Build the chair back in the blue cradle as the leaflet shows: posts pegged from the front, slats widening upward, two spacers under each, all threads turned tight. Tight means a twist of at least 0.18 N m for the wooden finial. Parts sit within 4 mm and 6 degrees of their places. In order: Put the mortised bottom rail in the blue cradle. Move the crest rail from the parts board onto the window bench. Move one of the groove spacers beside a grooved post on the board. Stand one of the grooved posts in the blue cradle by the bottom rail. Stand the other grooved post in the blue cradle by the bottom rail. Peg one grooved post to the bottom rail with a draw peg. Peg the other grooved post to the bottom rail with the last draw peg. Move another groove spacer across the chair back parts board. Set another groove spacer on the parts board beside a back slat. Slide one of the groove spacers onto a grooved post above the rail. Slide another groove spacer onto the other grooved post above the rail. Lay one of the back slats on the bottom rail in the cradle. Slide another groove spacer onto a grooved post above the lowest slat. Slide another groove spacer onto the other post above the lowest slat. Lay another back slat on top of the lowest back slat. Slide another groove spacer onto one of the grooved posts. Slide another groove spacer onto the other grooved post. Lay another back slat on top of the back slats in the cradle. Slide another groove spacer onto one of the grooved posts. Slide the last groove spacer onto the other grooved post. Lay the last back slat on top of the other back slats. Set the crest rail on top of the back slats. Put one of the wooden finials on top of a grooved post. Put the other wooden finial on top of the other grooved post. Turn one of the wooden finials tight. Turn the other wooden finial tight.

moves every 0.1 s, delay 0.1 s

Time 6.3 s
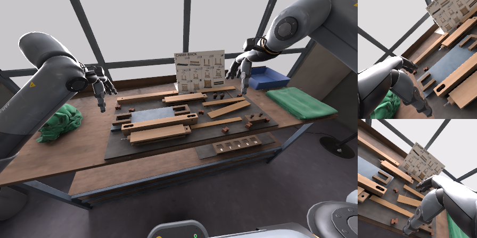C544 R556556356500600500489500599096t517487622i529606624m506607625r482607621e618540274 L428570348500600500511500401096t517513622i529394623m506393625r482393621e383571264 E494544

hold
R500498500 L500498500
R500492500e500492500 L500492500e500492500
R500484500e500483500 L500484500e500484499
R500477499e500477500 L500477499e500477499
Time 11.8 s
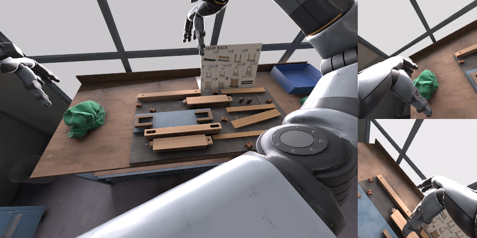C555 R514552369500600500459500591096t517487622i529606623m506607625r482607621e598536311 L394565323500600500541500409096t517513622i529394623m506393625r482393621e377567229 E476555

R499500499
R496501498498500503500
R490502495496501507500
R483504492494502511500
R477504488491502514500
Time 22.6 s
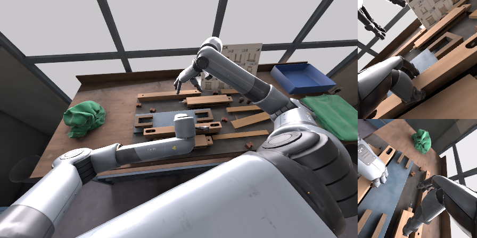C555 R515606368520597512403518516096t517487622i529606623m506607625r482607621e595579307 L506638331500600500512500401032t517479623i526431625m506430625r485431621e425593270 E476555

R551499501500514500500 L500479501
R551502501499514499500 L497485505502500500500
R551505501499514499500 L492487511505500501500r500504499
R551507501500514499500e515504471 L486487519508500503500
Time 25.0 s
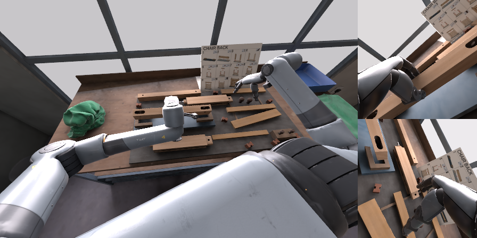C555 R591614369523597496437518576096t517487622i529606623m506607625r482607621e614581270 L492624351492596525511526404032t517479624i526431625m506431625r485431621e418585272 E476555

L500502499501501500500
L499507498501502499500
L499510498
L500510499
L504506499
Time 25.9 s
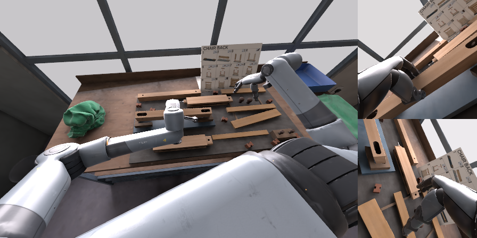C555 R591614369523597496437518576096t517487622i529606623m506607625r482607621e614581270 L494630351494596526509527404032t516479624i526431625m506431625r485430621e419587271 E476555

R501499499 L501505499500501496500
L502502497499501497500
R501500499 L502499495497501498500
L502498499492500499500
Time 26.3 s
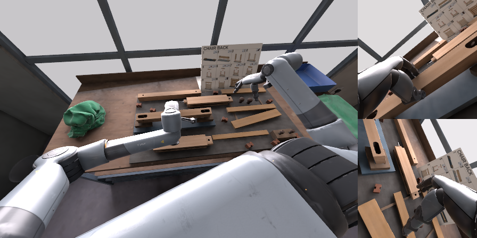C555 R591614369523597496437518576096t517487622i529606623m506607625r482607621e614581270 L494632351499596526510526404032t517479624i526431625m506431625r485431621e417589269 E476555

L501498504487500499500e505490510
L500499506484501499500e507488512
L500500506484501498500e508490511
L499501504490500499500e506494506
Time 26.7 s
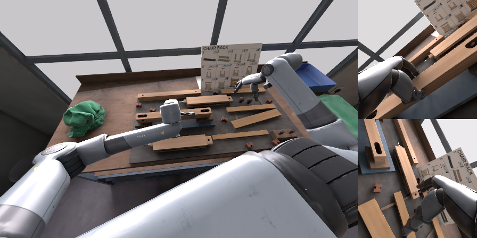C555 R591614369523597496437518576096t517487622i529606623m506607625r482607621e614581269 L493633352500599510510510401032t517479624i526431625m506431625r485431621e419586272 E476555

R499499499 L499501502e503498502
L500500500499500500500
hold
R500499500
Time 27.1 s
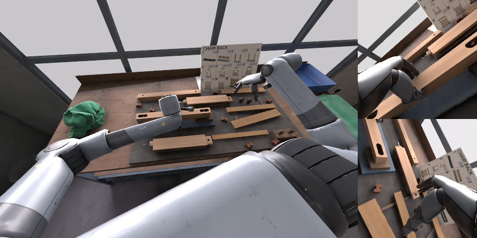C555 R591614369523597496437518576096t517487622i529606623m506607625r482607621e614581270 L493634353501600501510501400032t517479624i526431625m506431625r485431621e421585274 E476555

hold
hold
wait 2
L499497499
hold
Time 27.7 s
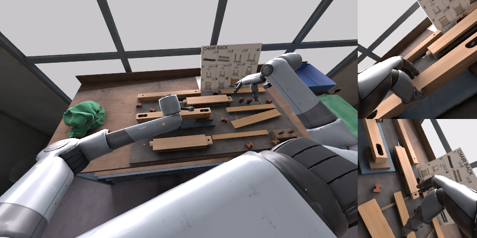C555 R591614369523597496437518576096t517487622i529606623m506607625r482607621e614581270 L493634353501600501510501400032t517479624i526431625m506431625r485431621e421585274 E476555

L500498499
hold
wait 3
L500499499
L500501499
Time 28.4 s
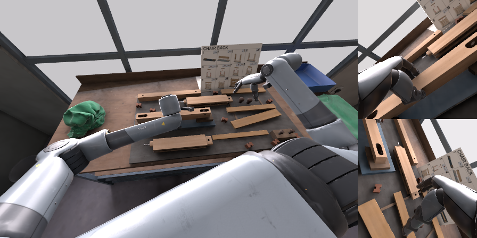C555 R591614369523597496437518576096t517487622i529606623m506607625r482607621e614581270 L493634353501600501510501400032t517479624i526431625m506431625r485431621e421585274 E476555

L501504499499500500500
L501505500
L501504500
L501502500
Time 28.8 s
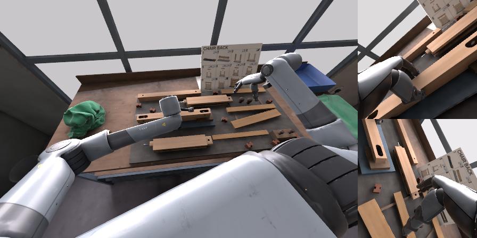C555 R591614369523597496437518576096t517487622i529606623m506607625r482607621e614581270 L493637353501600500510500400032t517479624i526431625m506431625r485430621e421585273 E476555

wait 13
Lt503466489r500503500
hold
hold
hold
Lm500510497r500504499
hold
hold
hold
hold
hold
hold
L500499499
hold
hold
hold
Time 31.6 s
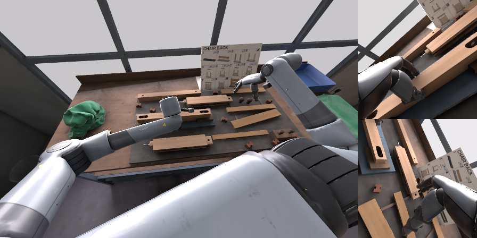C555 R591614369523597496437518576096t517487622i529606623m506607625r482607621e614581270 L493637353501600500510500400032t517479624i526431625m506430625r485430621e422586273 E476555

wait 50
Rt500502501i500498501m500498500r500498500 L500501500t503472492i499516495m500508498r500503499
Rt500507502i499493501m500492500r501492500 Lt501489498i500506499m500503499r500501500
Rt500511501i499489501m500488500r501488500 Lt500501500i500499500m500499500r500499500
Rt500510501i499489500m500488500r501488500 Lt500501500i500499500m500499500r500499500
Rt500512500i499488500m500488500r501488500 Lt500501500i500498500m500498500r500498500
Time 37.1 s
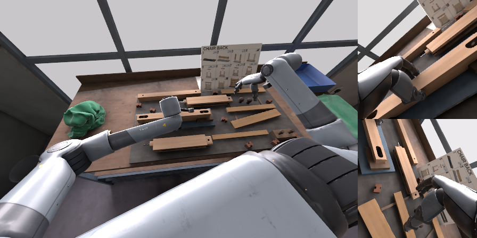C555 R591614369523597496437518576085t517496624i528597625m506598625r483597621e614581270 L493637353501600500510500400035t517481624i526429625m506429625r485430621e422586274 E476555

Rt500512500i499488500m500488500r501488500 Lt500501500i500498500m500498500r500497500
Rt500510500i499494500m500495500r500495500 Lt500504500i500495500m500495500r500495500
Rt500505500i500495500m500495500r500495500 Lt500509500i501490500m500491500r499490500
R500500500t500501500i500499500m500499500 Lm500490500r499491500
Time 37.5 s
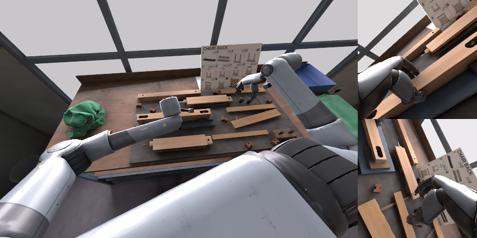C555 R591614369523597496437518576060t517508624i527585625m506586625r484586621e614581270 L493638353501600500510500400042t516484624i526426625m506426625r485425621e422586274 E476555

Rt500508500i500494500m500496500 Lt500505500
Rt500501500i500499500m500499500 Lt500501500
Rt500508500i500495500m500497500
Rt500498500i500502500m500499500
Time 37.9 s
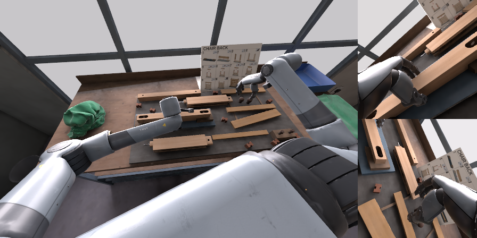C555 R591614369523597496437518576051t517514624i527580625m506583625r484583621e614581270 L493638353501600500510500400056t516490624i527418625m506417625r484418621e422586274 E476555

hold
R499500500
R491499503500501500500
R480499506501503501500 L500499500
R467498511501505502500 L500495500
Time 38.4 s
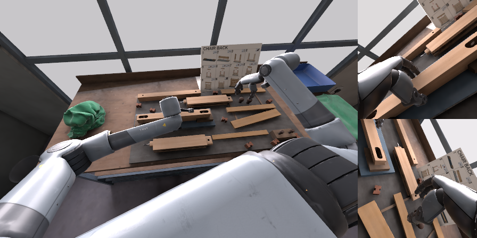C555 R588614370522597496438518577055t517511624i527583625m506583625r484583621e614581271 L493638353501600500510500400056t516490624i527418625m506417625r484418621e422586274 E476555

R456499514501507502500 L500489500
R450498516502508502500 L499482500
R448499517502508503500 L499478500e497490505
R447499517502508503500 L500480500e497490505
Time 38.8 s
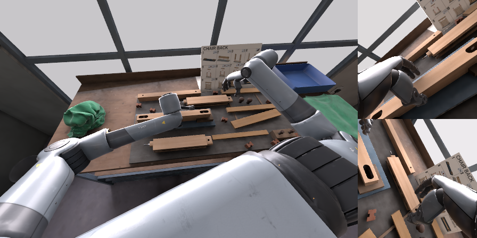C555 R570614376519598495446514583055t517511624i527583625m506583625r484583621e611582279 L493632353501600500510500400056t516490624i527418625m506417625r484418621e421585274 E476555

R448500517502508503500 L500483499499500500500
R447501517502508503500 L495485496497501501500
R447503517503508503500 L490482492496502502500
R447504516503508503500 L482475487494503503500
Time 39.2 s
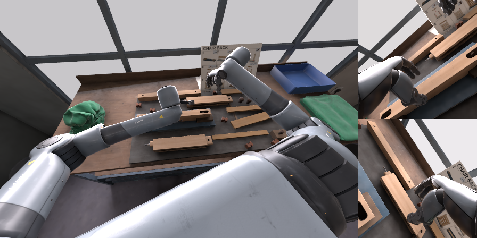C555 R547614384514599495456510589055t517511624i527583625m506583625r484583621e603584292 L492624352500600498509498400056t516490624i527418625m506417625r484418621e419581275 E476555

R447506516502508503500 L476468482492505504500
R447508516502508503500 L472464479491506504500
R448511516502508503500 L470463477490507503500
R449513516502508503500 L469463476491507502500e473481491
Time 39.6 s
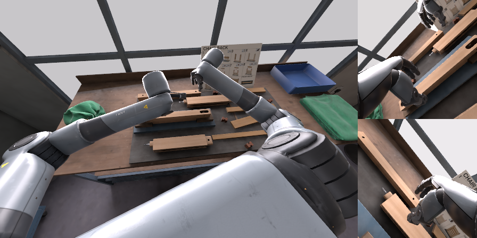C555 R524617391509600496468506594055t517511624i527583625m506583625r484583621e590589305 L481611344495599487502487401056t516490624i527418625m506417625r484418621e411576274 E476555

R449515515503508503500 L468463475492508501500
R450518515503508503500 L468464475493508500500
R451520515502507503500 L467465474493509499500
R454522514502507503500 L466466474495510498500
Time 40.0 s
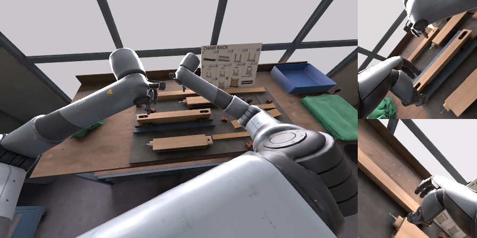C555 R503623398505600498479503598055t517511624i527583625m506583625r484583621e572593313 L468595333492597478491477403056t516490624i527418625m506417625r484418621e400569269 E476555

R457523513503507503500 L466466474496510497500
R465520510502505502500 L466467473498510497500
R475515507501504501500 L466467472499510496500
R488509504501502501500 L466467471500511496500
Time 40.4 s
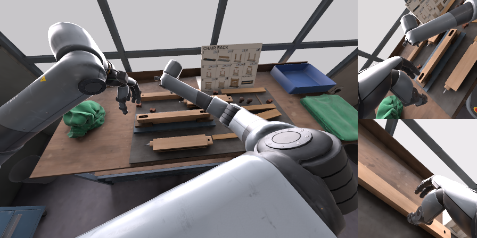C555 R486632403501600500488501599055t517511624i527583625m506583625r484583621e555595317 L453581321493597476475475406056t516490624i527418625m506417625r484418621e389565257 E476555

R497504501 L465467471502512496500
L465468472503512496500
L466468472504511496500
L465467472505511496500
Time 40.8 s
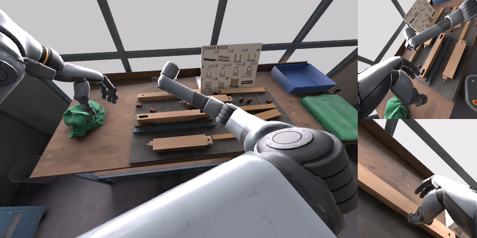C555 R483633404501600500489500599055t517511624i527583625m506583625r484583621e551595317 L439567309495598481458481411056t516490624i527418625m506417625r484418621e380562242 E476555

L465467472506512496500
R500500500 L465468472507512496500e493499464
L468469474508510496500e494496463
L474475479507508497500e497497473
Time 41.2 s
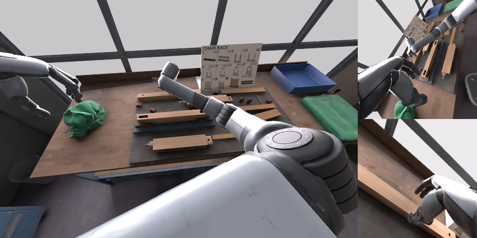C555 R484634404501600500489500599055t517511624i527583625m506583625r484583621e551595317 L424553297498600493443493418056t516490624i527418625m506417625r484418621e376562226 E476555

L482482485505506498500
L490490492
L496496498500501500500
hold
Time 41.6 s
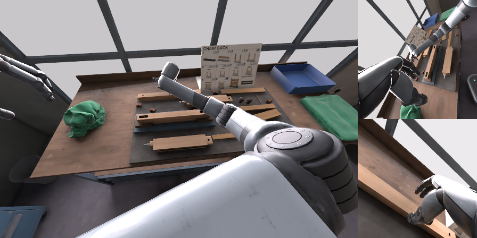C555 R484634404501600500489500599055t517511624i527583625m506583625r484583621e551595317 L418547292500600500437500422056t516490624i527418625m506417625r484418621e375562218 E476555

hold
hold
hold
L500500501
R501500501
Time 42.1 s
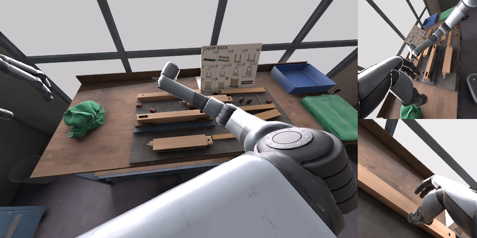C555 R484634404501600500489500599055t517511624i527583625m506583625r484583621e551595317 L418547292500600499437500423056t516490624i527418625m506417625r484418621e375562218 E476555

hold
hold
hold
R500504500
R500510500500501501500
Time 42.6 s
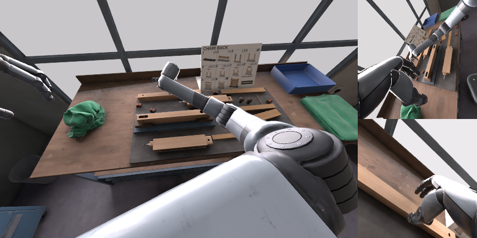C555 R484634404501600500489500599055t517511624i527583625m506583625r484583621e551595317 L418547292500600499437500422056t516490624i527418625m506417625r484418621e375562219 E476555

R500515500
R499516501
R499517501
R500516500
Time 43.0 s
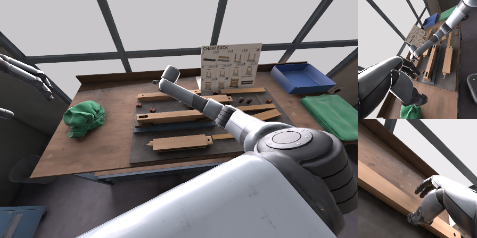C555 R484639404500600500490500599055t517511624i527583625m506583625r484583621e550596316 L418547292500600499437500422056t516490624i527418625m506417625r484418621e375562218 E476555

R501515499
R500513500
R500510500
R500506500
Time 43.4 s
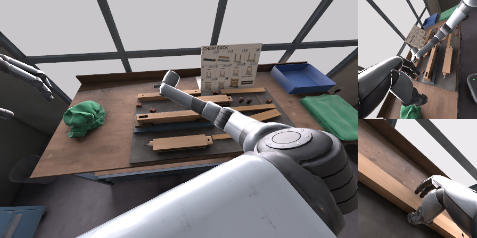C555 R484646404500600500490500599055t517511624i527583625m506583625r484583621e549597315 L418547292500600499437500422056t516490624i527418625m506417625r484418621e375562219 E476555

hold
hold
hold
Rt500505500i500495500m500495500r500495500
hold
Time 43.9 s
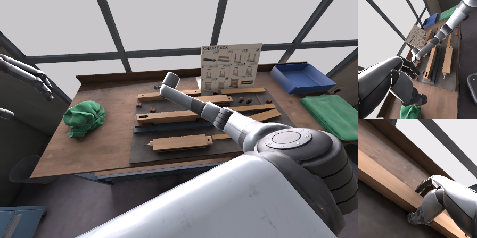C555 R484648404500600500490500599055t517511624i527583625m506583625r484583621e549598315 L418547292500600499437500422056t516490624i527418625m506417625r484418621e375562219 E476555

Ri500495500m500495500r500495500
Rt500504500i500495500m500495500r500495500
Rt500504500i500495500m500495500r500495500
Ri500495500m500495500r500495500
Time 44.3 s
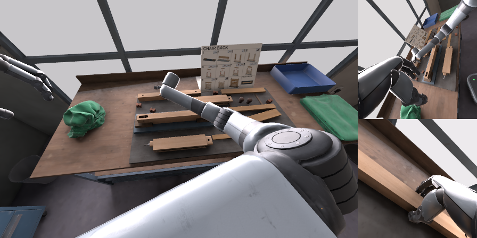C555 R484648404500600500490500599044t517516624i526577625m506577625r485578621e549598315 L418547292500600499437500422056t516490624i527418625m506417625r484418621e375562218 E476555

Rt500504500i500495500m500495500r500495500
Rt500504500i500495500m500495500r500495500
Rt499500500i500495500m500495500r500495500
R500501500t500506499i500497499m500498499r501494500
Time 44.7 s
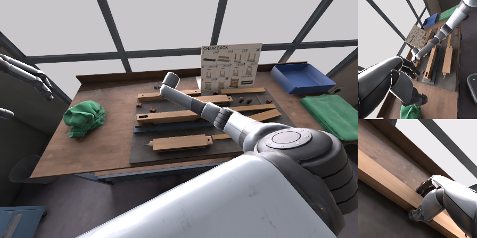C555 R484647404500600500490500599036t517519624i526571625m506571625r485571621e549598315 L418547292500600499437500422056t516490624i527418625m506417625r484418621e375562219 E476555

Rt501519496i499491498m500495498r500497499
Rt503532491i499485496m500493497r500496499
R500500499500500501500t503535488i499483495m500491497r500494498
Rt504535488i499482494m500489496r500495499
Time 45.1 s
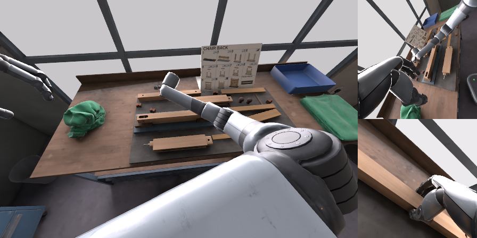C555 R483648405500600500490500599032t517521624i526569625m506570624r485570621e549598315 L418547292500600499437500422056t516490624i527418625m506417625r484418621e375562219 E476555

Ri498481494
Rr500494498
hold
R500498500
R500493500
R500487500
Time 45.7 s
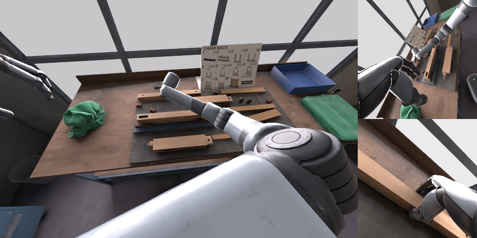C555 R484647404499600500490500599032t517521624i526569624m506570624r485570621e549598314 L418547292500600499437500422056t516490624i527418625m506417625r484418621e375562218 E476555

R500480500m500489497r500496499
R500476500
R500474500
R499477500e504493506
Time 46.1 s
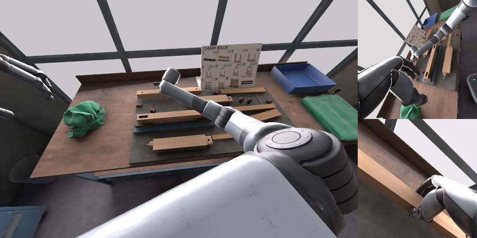C555 R484640404499600501490499599032t517521624i526569624m506570625r485570621e550597315 L418547292500600499437500422056t516490624i527418625m506417625r484418621e375562218 E476555

R499483500
R496487496500498500500
R489489490500493500500
R480489482500487499500 L500500499
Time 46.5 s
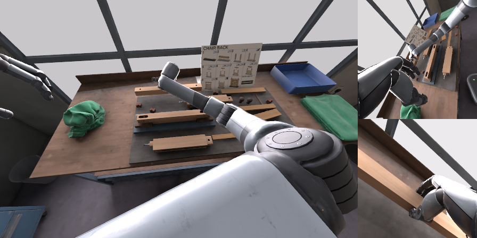C555 R482633403499600501487499599032t517521624i526569625m506570625r485570621e551595317 L418546292500600499437499422056t516490624i527418625m506417625r484418621e375562218 E476555

R470487474500481499500
R462486468500477500500
R459488466500476500500
R459490465500475500500
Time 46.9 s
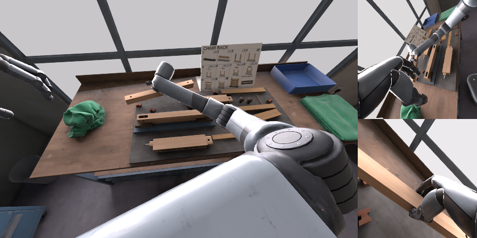C555 R469629392500600501459499591032t517521624i526569625m506570625r485570621e551595317 L418547292500600499437500422056t516490624i527418625m506417625r484418621e375562218 E476555

R459493465500475500500e493496503
R459497465499475500500
R459499465499475500500
R459502464500474500500
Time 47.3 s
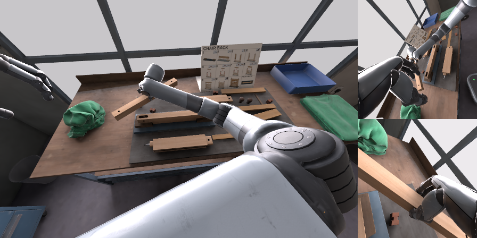C555 R451627377500600501429500570032t517521624i526569625m506570625r485570621e547594318 L418547292500600499437500422056t516490624i527418625m506417625r484418621e375562218 E476555

R459505464500474500500
R460508465500475500500
R460510465500476501500
R461512465499476501500
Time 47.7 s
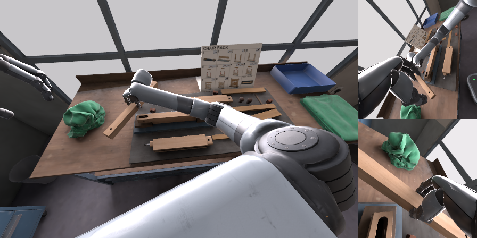C555 R434630362500600501408500538032t517521624i526569625m506570625r485570621e539593318 L418547292500600499437500422056t516490624i527418625m506417625r484418621e375562218 E476555

R461514465499475500500
R463516468500477500500
R467519471500479500500
R474521477500484500500
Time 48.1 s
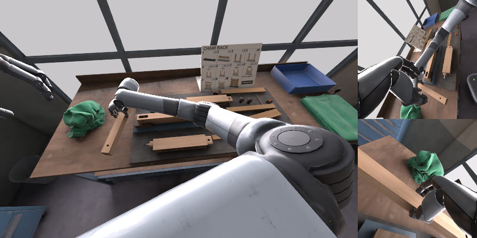C555 R417638347500600500400500504032t517521624i526569625m506570625r485570621e526590317 L418547292500600499437499422056t516490624i527418625m506417625r484418621e375562218 E476555

R484522484500490501500
R493520492500495501500
R498518497500498500500
R500512500
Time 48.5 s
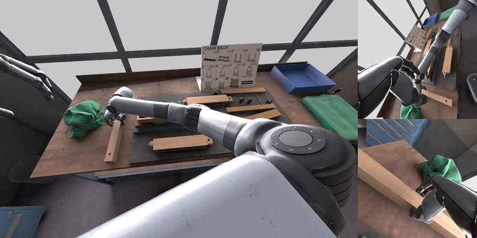C555 R411647341499600500401499490032t517521624i526569625m506570625r485570621e517589313 L418547292500600499437500422056t516490624i527418625m506417625r484418621e375562218 E476555

R501507500
R501503500
hold
hold
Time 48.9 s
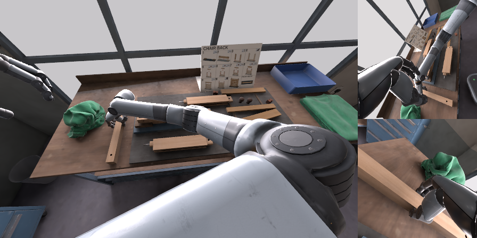C555 R410650342499600500401499490032t517521624i526569624m506570625r485570621e515590312 L418547292500600499437500422056t516490624i527418625m506417625r484418621e375562219 E476555

hold
R500502500t502518496i499490498m500494498r500498500
Rt500501500i500500501m500499500r500500501
Rt500499500i500501500m500501500r500501500
Rt500499500i500502500m500502500r500502500
R501501500t500499500i500502500m500502500r500503499
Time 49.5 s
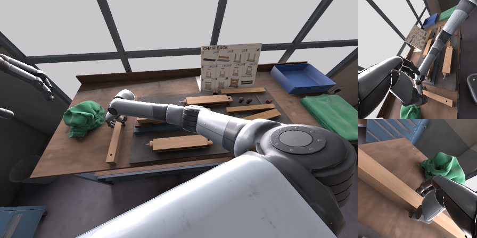C555 R410650342499600500401499490035t517519624i526571625m506570625r485570622e515590312 L418547292500600499437500422056t516490624i527418625m506417625r484418621e375562219 E476555

Rt500498500i500503500m500503500r500503500
Rt500493500i501508500m500508500r499508500
Rt500492500i501510500m500509500r499509500
Rt500495500i501507500
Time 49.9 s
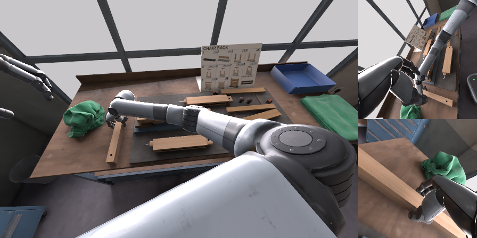C555 R411651341500600500401500490042t517516624i526575625m506575625r485575621e515590312 L418547292500600499437500422056t516490624i527418625m506417625r484418621e375562219 E476555

hold
R500500500
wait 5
R500496500
R500490500
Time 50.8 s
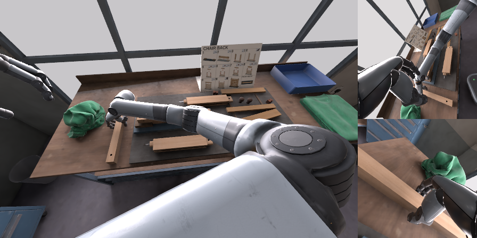C555 R411651341500600500401500490053t517511624i527582625m506581625r484582621e515590312 L418547292500600499437500422056t516490624i527418625m506417625r484418621e375562219 E476555

R500483500
R500477500
R500476500e505493508
R500480500e504493507
